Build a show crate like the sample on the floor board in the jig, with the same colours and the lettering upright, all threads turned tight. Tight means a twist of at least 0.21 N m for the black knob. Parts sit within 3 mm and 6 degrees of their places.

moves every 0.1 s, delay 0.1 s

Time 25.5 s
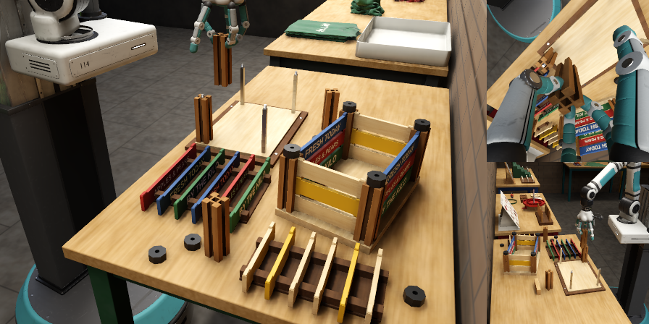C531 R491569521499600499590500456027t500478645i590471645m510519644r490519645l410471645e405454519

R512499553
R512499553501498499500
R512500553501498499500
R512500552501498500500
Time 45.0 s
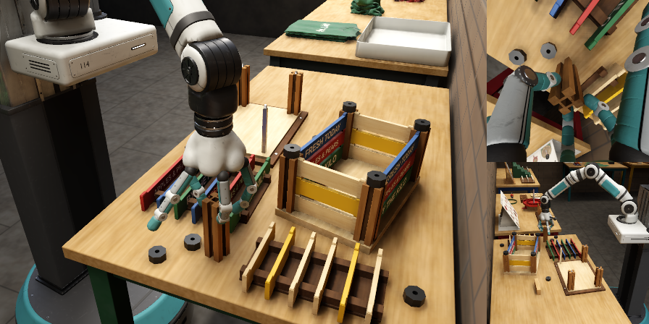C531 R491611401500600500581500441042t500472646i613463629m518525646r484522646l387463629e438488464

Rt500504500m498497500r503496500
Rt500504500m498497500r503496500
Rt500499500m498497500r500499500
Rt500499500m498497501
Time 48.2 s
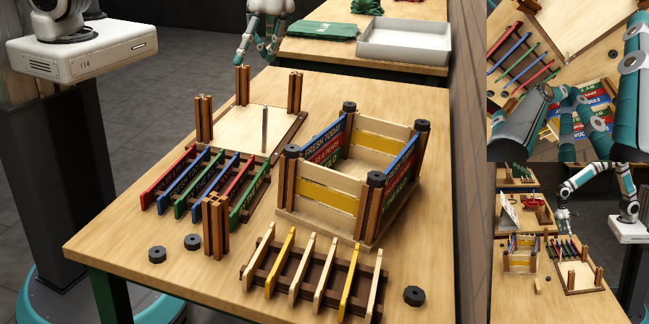C531 R516570491499600501593501463000t500493646i602467638m506504650r494504650l398467639e428461510

Ri500500499
Ri498501501l494498496
Ri498501501
R498499498
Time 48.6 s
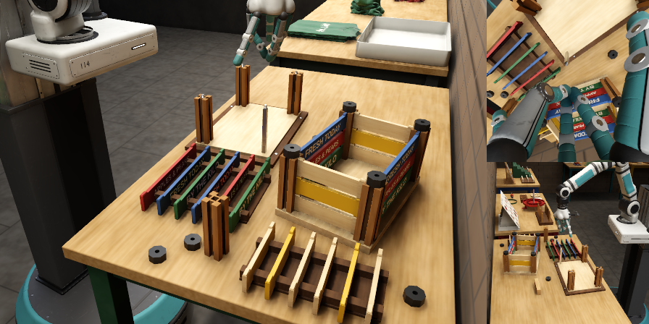C531 R516570491499600501593501463000t500493646i601467638m506504650r494504650l395466636e428461510

Rl499500499
Rl501500501
hold
Rm495496497r505497497
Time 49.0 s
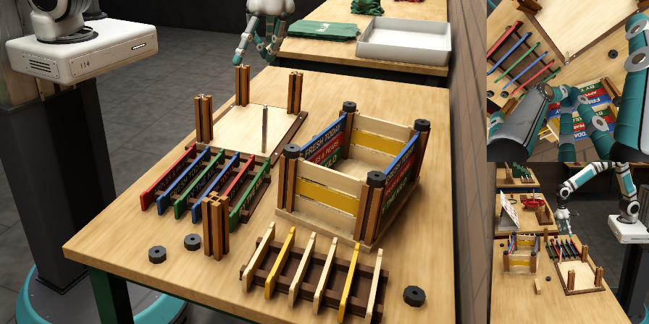C531 R516570491499600501593501463000t500493646i601467638m506504650r494504650l395466636e428461510

R498499498m495497497l500500499
R496499491500501500500t500495500i503499498m500504500r500504499l498499498
R493499481t500482501i507498495m509517501r490517500l494498494
R489499467500502500500t500474501i508497494m515525498r486523499l492498493
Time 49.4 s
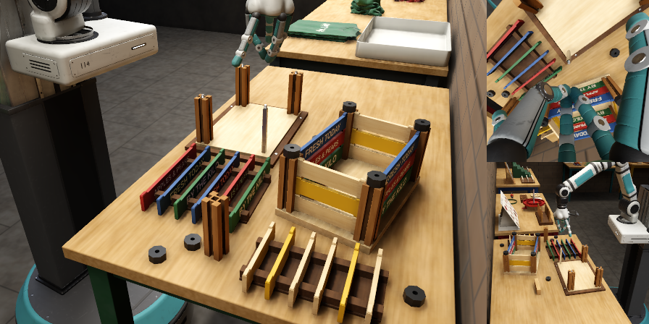C531 R515570487499600501593501462006t500489646i603467637m507507650r492507649l396466637e428460509

R485499456500503500500t500477500i508497494m514522498r486521498l491497492
R484499450500503500500t500484500i506498495m511515499r490515499l493498494
R484499449499502500500m506508498r494508498
R484499450499502500500t500496500i502499498
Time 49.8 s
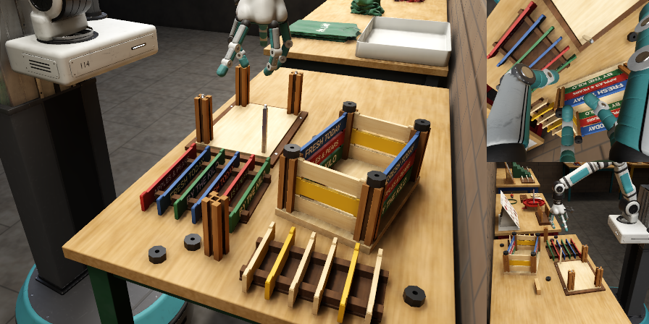C531 R509570463499600501591501458056t500464647i612464630m522529648r478529647l389464631e427461503

R483499450499503500500m500501498r499502499l498499497
R483499449499503500500
R484499449500503499500
R484500450500503500500
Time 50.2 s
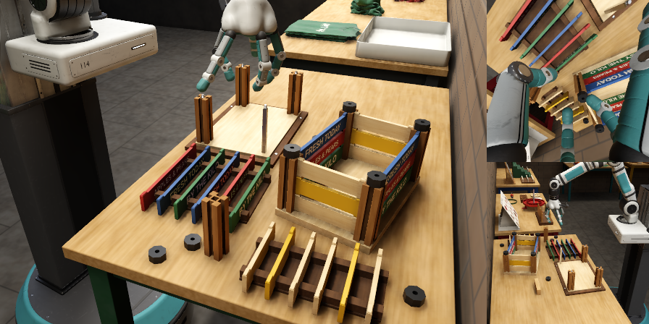C531 R503569444500600501589501455058t500463646i613463629m521530647r478530647l391464632e427463495

R483500450499503500500l498500498
R484504450499503500500
R484508450499503500500l498500498
R485515452499503500500l498499498
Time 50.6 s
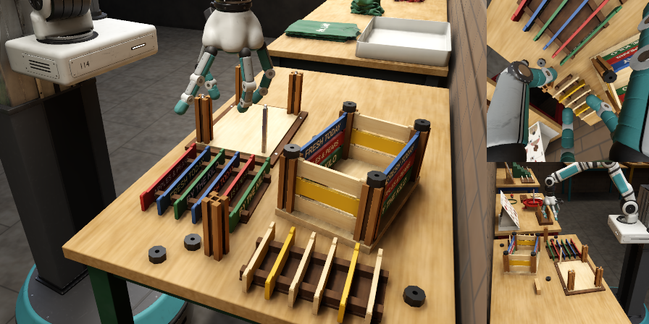C531 R496572422499600501587501451058t500463646i613463629m521530647r478530647l393465634e428468485

R486522456499503499500
R488531463499503499500
R490537469499503500500
R492542479499503500500
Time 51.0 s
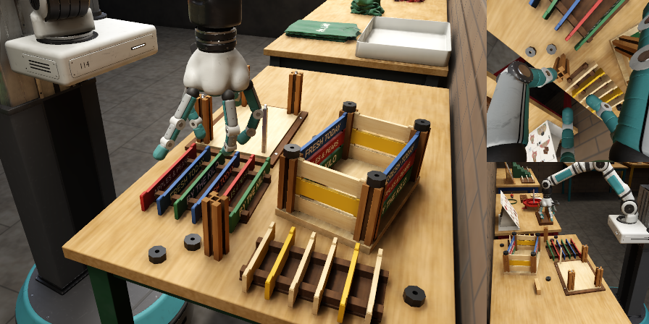C531 R491585404500600501585500447058t500463646i613463629m521530647r478530647l393465635e432476473

R495542488
R498531495499501500500
R499519499499501500500
R499508501
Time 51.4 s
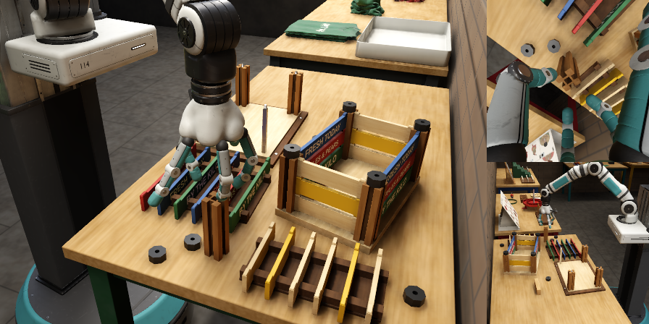C531 R490600401500600500583500445058t500463646i613463629m521530647r478530647l393465635e435482467

R499502501
hold
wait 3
R500499502
hold
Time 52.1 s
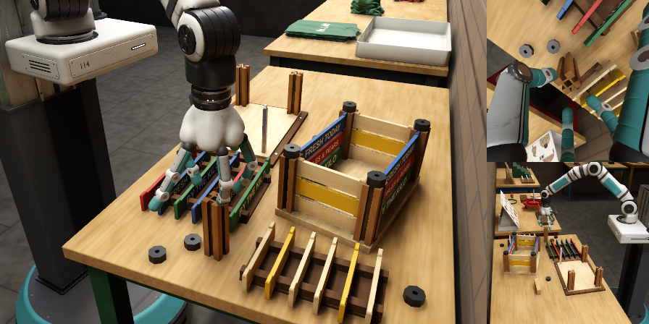C531 R490600401500600500583500445058t500463646i613463629m521530647r478530647l393465635e435483467

hold
hold
R499506500
R500514501t500501500m499499500r501499500l494498494
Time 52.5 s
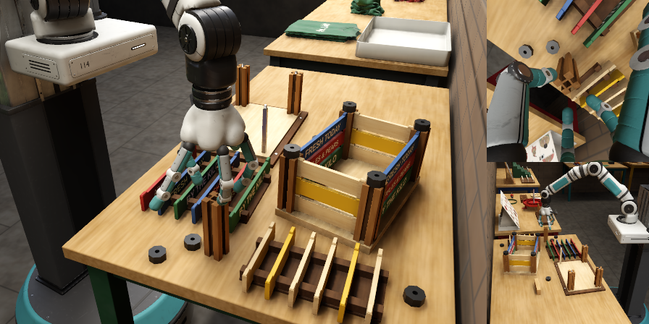C531 R491601401500600500583500445058t500463646i613463629m521530647r478530647l393465635e435483467

R500519501t500505500m497496500r503496500
R500518500
R499515500t500505500m497496500r503496500
R499510500t500505500m497496500r503496500
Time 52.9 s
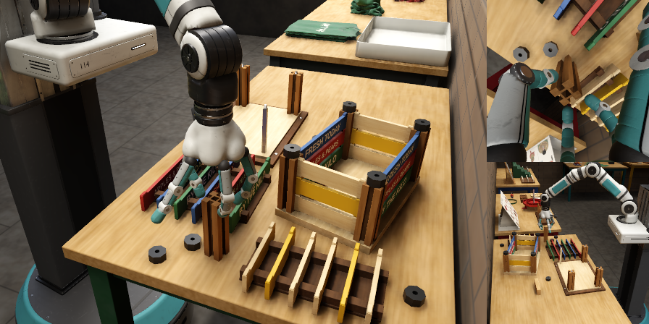C531 R491608401500600500583500445050t500467646i613463629m519527647r480527647l392465633e437487465

R499505501t500505500m497496500r503496500
Rt500505500m497496500r503496500
Rt500505500m497496500r503496500
Rt500505500m497496500r503496500
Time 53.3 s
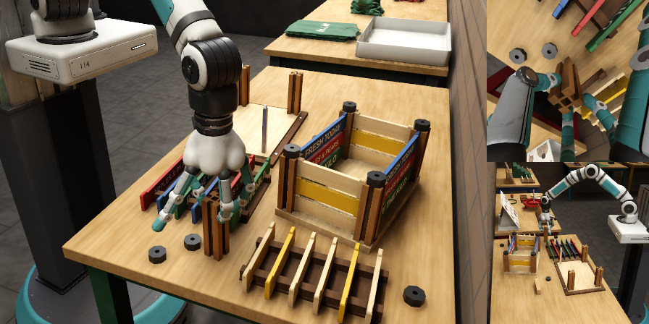C531 R491611401500600500583500445038t500474646i613463629m516522647r484522647l392465633e438487465

Rt500505500m497496500r503496500
Rt500499500m500499500r502498500
Rt500509496i498501502m496493496r505493496l497499497
Rt500517491i494502505m491486492r509487492l499500499
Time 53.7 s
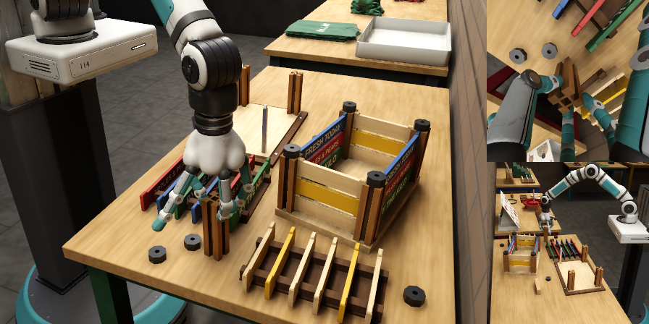C531 R491611401500600500583500445034t500474647i612463629m514520647r486520647l392465633e438487465

Rt500525485m488482488r511483488l502501502
R499498500t500523486i494502505m490484490r510484490l504502504
R499491501t500518490i494502505m495487493r505488494l505502504
R499480501500499500500t500515492i494502505m495488494r505489494l505502504
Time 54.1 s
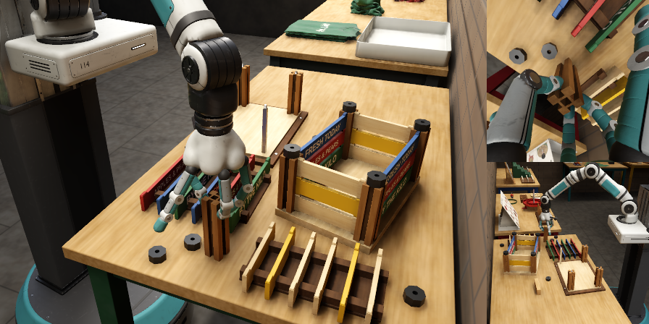C531 R491610401500600500583500445028t500477646i607465634m511519645r489519645l395466636e437487465

R500466504500498500500i494502504
R501455506500498500500i494502504
R502450512501498500500t500517492i494502504m494487494r506488494l502500501
R504451517501497500500t500519490i493502504m493486493r507486493
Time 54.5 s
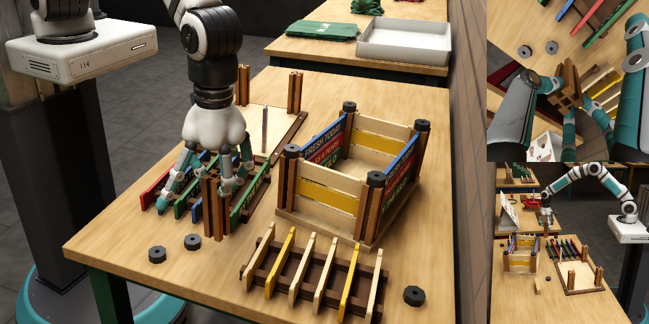C531 R491595403500600500585500447028t500477646i599468639m511519645r489519645l399468640e433478471

R506455524500497500500t500521488i493502504m492484491r508485491
R508460531500498500500t500522487i494502503m491484490r509484491l502501501
R510467538500498500500i495502503l503501502
R512474542500497500500l504501502
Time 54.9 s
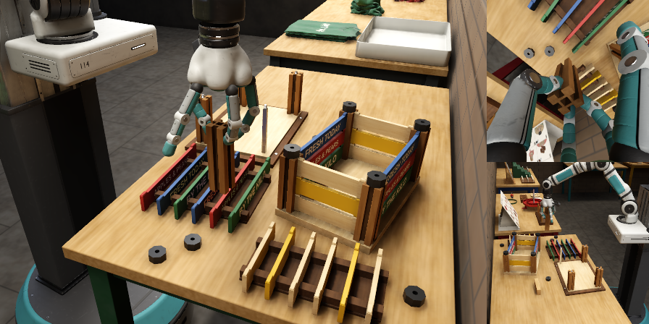C531 R495576415500600499587499450027t500477646i592470644m510518645r490518645l402468641e429469483

R513483546501497501500
R513489548501498501500
R514494549501498500500t500522487r507484491l503501502
R514497549501497500500
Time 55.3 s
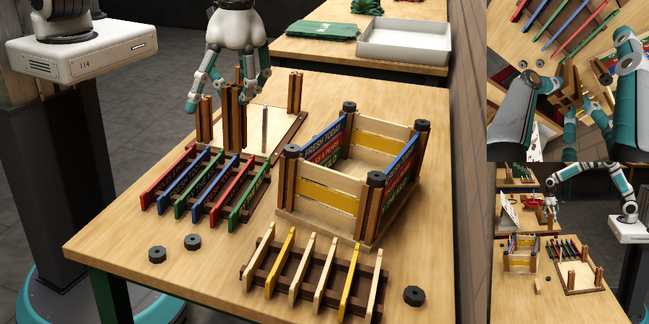C531 R501569438499600500589500454027t500477646i590471645m509518645r491518645l405469643e427464493

R513499549t500520489m494486492r506486492l503501502
R513499549500498500500t500518491m495487494r505488494l501501500
R513499549500497500500t500519490m495486493r505487493
R513499549501497500500t500518490m495487493
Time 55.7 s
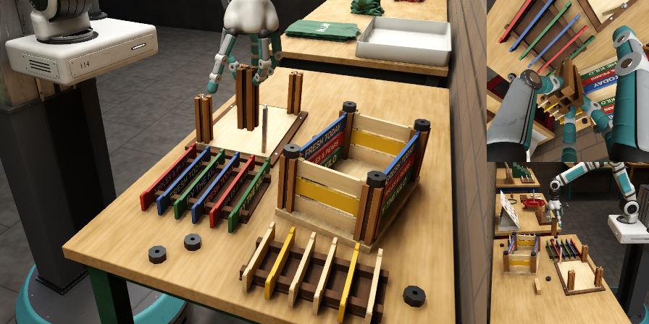C531 R507569457499600499590501457027t500477646i590471645m509519645r491519645l408470644e426461501

R513499549501498500500t500519489m494486492l502501501
R513499548501498500500t500517491m496488494r504488494l504501502
R513499546501497499500t500516492r504489495
R511499542t500518490m495487493r505487493
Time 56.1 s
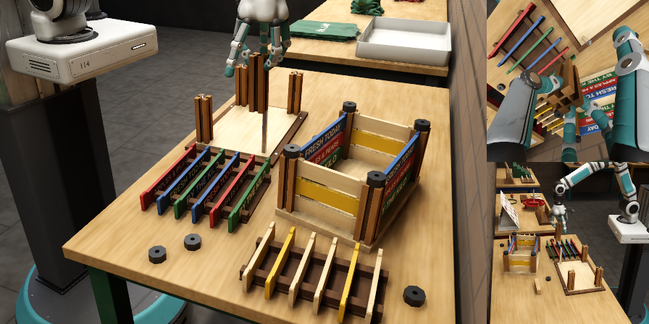C531 R513569479499600500592501460027t500477646i590471645m509519645r491518645l410471645e427461508

R508499531501499500500t500517491m496488494r504488494l501500500
R504499518500499500500t500516491m496489494r504489494
R501499507t500516492
hold
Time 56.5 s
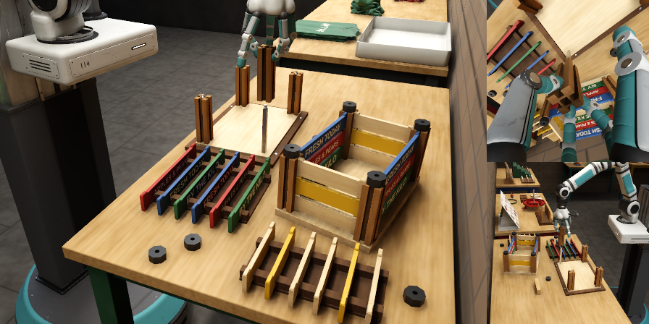C531 R517569491499600499593501462027t500477646i590471645m509519645r491519645l412471645e428461511

R499498500501500500500l499500500
hold
hold
hold
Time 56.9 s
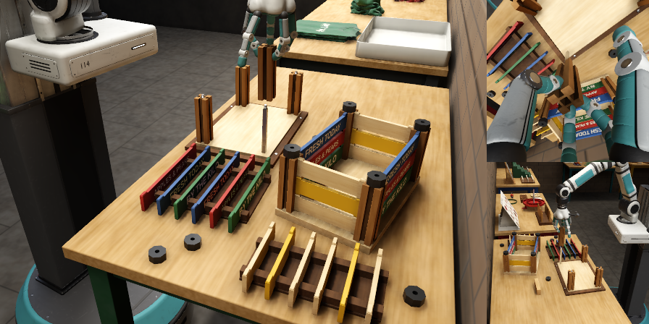C531 R517569491499600500593501462027t500476646i590471645m509519645r491518645l411471645e428461510

hold
R498499499
R498499498
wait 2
R498499500
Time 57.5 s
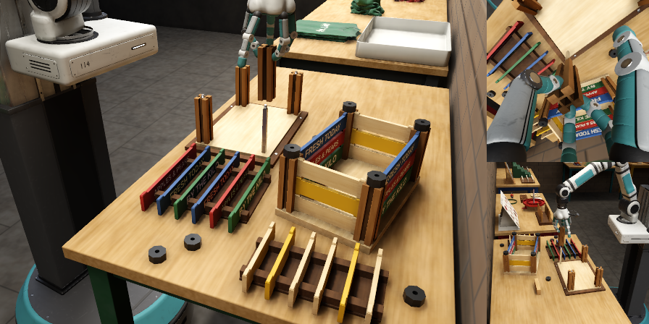C531 R516569491499600500593501462027t500476646i590471645m509519645r491518645l411471645e428461510

hold
R498501500
R499505499501499501500
R499509499501499502500
R499509499501500502500
R499508500
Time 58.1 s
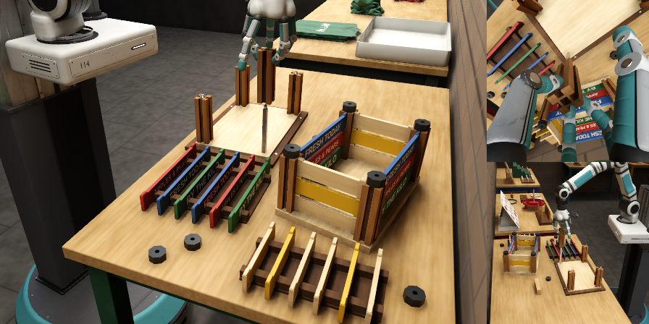C531 R516573491497600501593504463027t500476646i590471645m509519645r491518645l411471645e431462510

R498507499
R498510499
R499516499
R499524500
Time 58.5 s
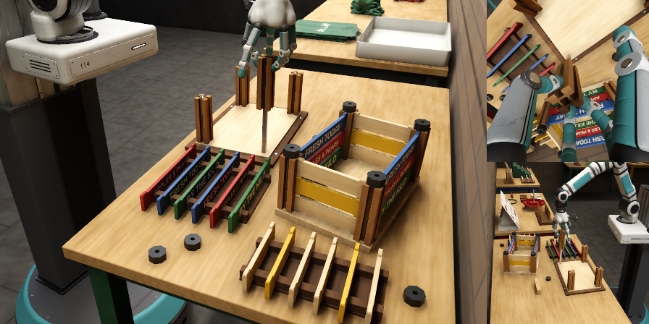C531 R517577491496600502593504463027t500476646i590471645m509518645r491518645l411471645e434463509

R499532500
R498537500
R498538500t500517491m496488494r504488494
R499536500t500520489m494486493r505487493
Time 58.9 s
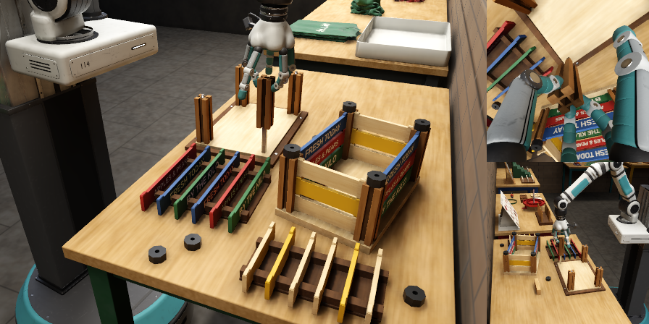C531 R517594491496600502593505463027t500476646i590471645m509518645r491518645l411471645e441468507

R499532499t500522487m493485491r507485491
R498525499t500523487m493484491r507484491
R498515500
R498507500t500517491m496488494r504488494l501500500
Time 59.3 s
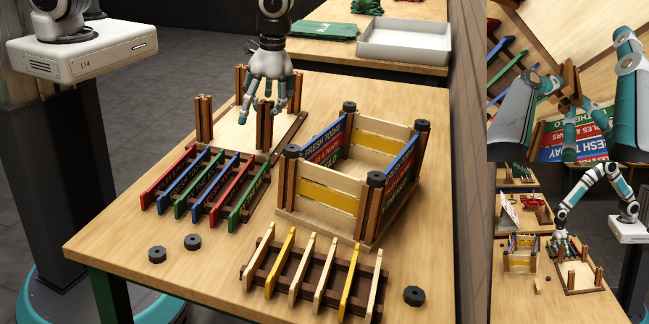C531 R517605491496600502593505463026t500477646i590471645m509518645r491518645l411471645e447473506

Rt500516492m497489495r503489495
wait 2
Rt500516492m496489495r504489495l499500500
R499499500t500509494i506498497m500494497r500495497l493498497
Rt500497498i513496492m507504500r493504500l487496492
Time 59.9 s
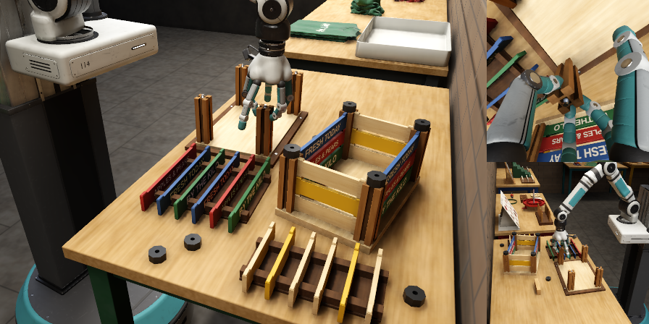C531 R517606491496600502593504463027t500476646i590471645m509519645r491519645l410471645e447473506

Rt500488500i519494487m512511502r488511502l482494488
Rt500487501i516495488m513512502r487512502l484495489
Rt500488502i512496490m510510502l489496492
Rt500495501i507498494m504504501r496504501l493498494
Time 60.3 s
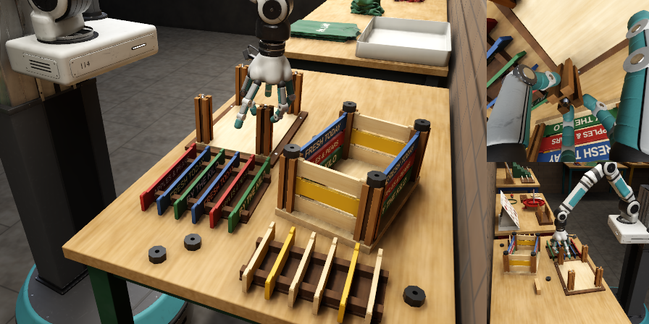C531 R517606491496600502593504463053t500465646i607465634m520528646r480528646l393465634e447473506

Rt500499500m501501500r499501500l495498496
hold
hold
R499495499
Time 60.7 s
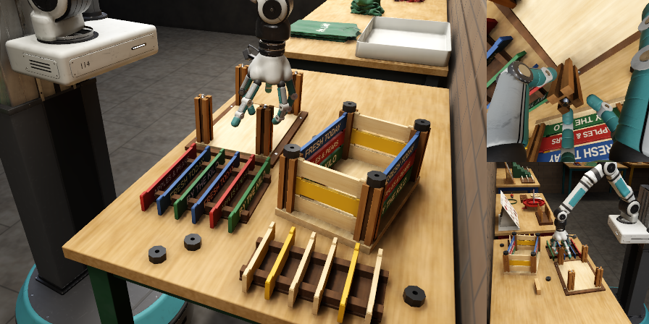C531 R517606491496600502593504463059t500463647i612464629m522530647r478530646l387463629e447473506

R499491499
R498486500
R498482498t500502500m499499500r501499500
R498475489t500505500m497496500r503496500
